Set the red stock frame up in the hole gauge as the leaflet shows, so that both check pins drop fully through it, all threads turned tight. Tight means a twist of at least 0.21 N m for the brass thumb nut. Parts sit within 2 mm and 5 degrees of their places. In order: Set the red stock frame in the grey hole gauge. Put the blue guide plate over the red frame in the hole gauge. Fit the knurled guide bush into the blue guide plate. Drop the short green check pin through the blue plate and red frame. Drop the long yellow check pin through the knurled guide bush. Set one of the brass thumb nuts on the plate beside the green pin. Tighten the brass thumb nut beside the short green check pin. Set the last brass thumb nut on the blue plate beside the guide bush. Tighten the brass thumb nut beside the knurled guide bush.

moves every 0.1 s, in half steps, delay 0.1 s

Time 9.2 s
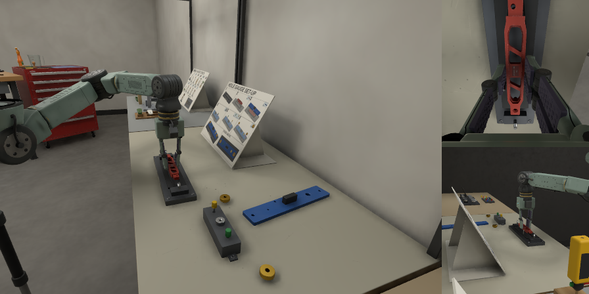C523 R463588431500600500407500464025e388533482

R500520500
R498510499
R500506500
hold
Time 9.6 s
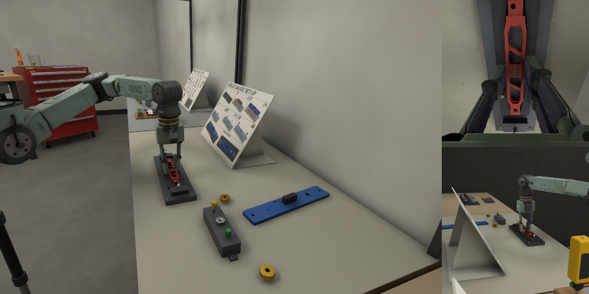C523 R463591431500600500407500465025e388534482

R500500500500500500500
R500500500498500499514
hold
hold
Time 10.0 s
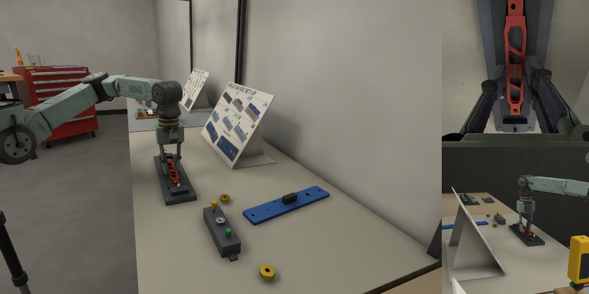C523 R463591431500600500406500465030e388534482

hold
hold
R502488501500498500500
R503466499503494499500
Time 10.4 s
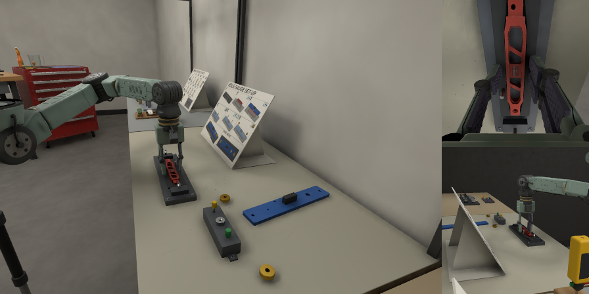C523 R463590431500600499407500464039e388534482

R520448490505484493500
R548436479507470487500
R580442467506454483500e560476462
R605454457506444477500e581488452
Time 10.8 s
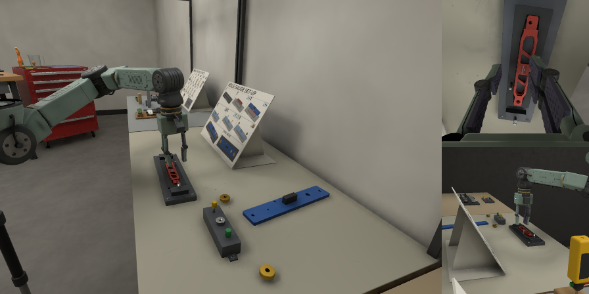C523 R472578427508600504416509446039e395527477

R616470450506438472500e590506449
R620478449505434468500e586506444
R618486449500432464500e577498438
R615492452498434463500e575514440
